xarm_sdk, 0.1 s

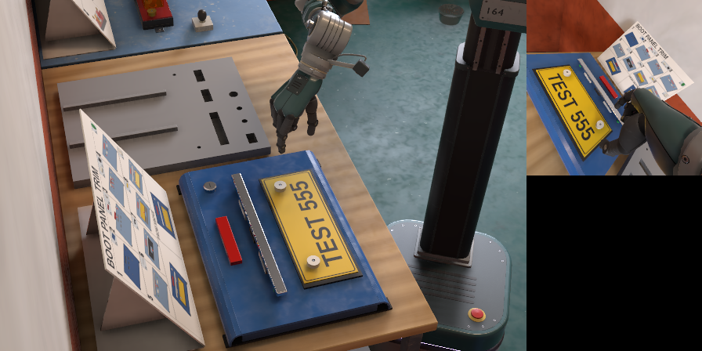R 361 -365 177, 5 4 -100, 86 -51 2, 45, tips 15 6 123, 15 89 124, 7 44 74, -10 40 66, -21 39 59. Base. Camera 1623 -112 1271, -71 -18 -68, -26 97 1
arm.set_servo_cartesian([360.5, -365.2, 176.5, 178.7, -3.2, 59.2])
arm.set_gripper_position(402)
arm.move_thumb(15.3, 6.1, 123.2)
arm.move_index(14.7, 89.5, 124.3)
arm.move_middle(6.6, 43.6, 74.3)
arm.move_ring(-9.6, 40.3, 65.9)
arm.move_little(-20.9, 39.4, 59.4)
base.move(0.0, 0.0, 0.0)

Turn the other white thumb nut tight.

arm.set_servo_cartesian([345.7, -339.3, 191.5, 178.9, -3.2, 59.2])
arm.set_gripper_position(416)
arm.move_thumb(15.3, 4.3, 122.9)
arm.move_index(14.9, 88.6, 123.7)
arm.move_middle(6.6, 43.6, 74.4)
arm.move_little(-21.6, 39.5, 58.9)
base.move(0.0, -0.1, 0.0)
